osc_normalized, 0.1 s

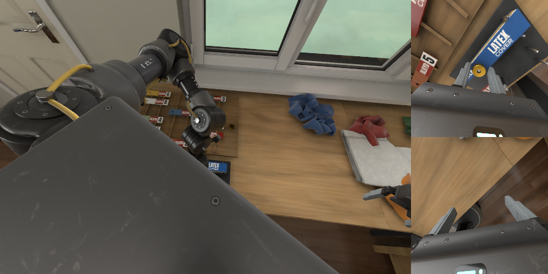R 517 -357 895, 0 0 -100, 0 -100 0, 110. L 279 228 798, 0 0 -100, -52 -85 0, 39. Head 40 60. Camera 101 42 1460, 38 32 -87, 64 -77 0

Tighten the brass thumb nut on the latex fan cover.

[0.000, 0.000, 0.000, 0.000, 0.000, 0.000, -1.00, 0.002, -0.002, 0.001, 0.003, -0.003, 0.021, 0.66, 0.000, 0.000]
